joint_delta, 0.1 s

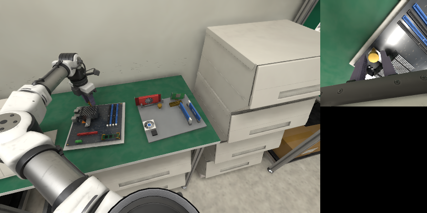R joints -58 96 99 65 -100 -84 29, 820 286 65, 1 0 -100, -57 -82 0, 31. Torso joints 623. Base. Camera 250 -8 595, 69 -7 -72, -10 -99 0

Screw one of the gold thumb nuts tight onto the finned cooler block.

R501502504498495502217500
